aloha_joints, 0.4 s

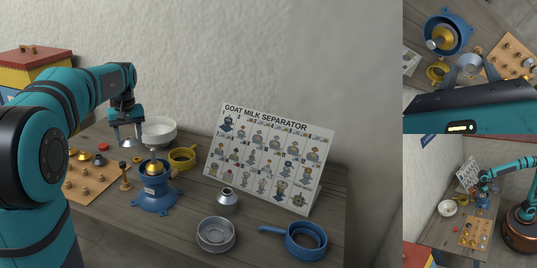R joints -25 -4 108 0 76 -20, 558 229 217, 0 0 -100, -71 71 1, 57. Camera -104 -332 724, 79 35 -50, 41 -91 0
[-0.429, -0.073, 1.882, 0.005, 1.330, -0.358, 0.52]

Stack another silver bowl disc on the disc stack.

[-0.283, -0.121, 1.913, -0.003, 1.350, -0.501, 0.43]
